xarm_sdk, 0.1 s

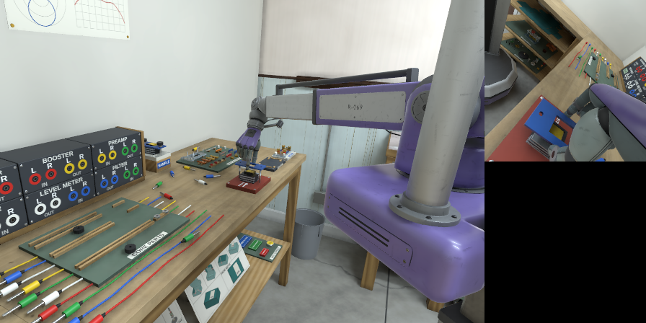R 697 102 80, 2 -1 -100, -68 74 -2, 23, tips 14 15 122, 15 74 123, 7 33 70, -8 29 64, -17 31 56. Base. Camera -312 568 466, 87 -37 -32, -38 -92 5
arm.set_servo_cartesian([697.1, 102.0, 79.8, -178.8, 0.4, -137.5])
arm.set_gripper_position(211)
arm.move_thumb(14.1, 15.2, 122.0)
arm.move_index(15.0, 73.9, 122.8)
arm.move_middle(7.0, 32.6, 70.1)
arm.move_ring(-7.9, 28.6, 64.2)
arm.move_little(-17.1, 30.8, 56.2)
base.move(0.0, 0.0, 0.0)

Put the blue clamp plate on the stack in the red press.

arm.set_servo_cartesian([697.3, 102.0, 78.7, -178.7, 0.2, -137.6])
arm.set_gripper_position(74)
arm.move_thumb(16.1, 42.1, 115.1)
arm.move_index(18.2, 48.5, 117.0)
arm.move_middle(6.9, 32.8, 70.2)
arm.move_ring(-8.1, 28.7, 62.9)
arm.move_little(-16.7, 30.8, 56.8)
base.move(0.0, 0.1, 0.0)
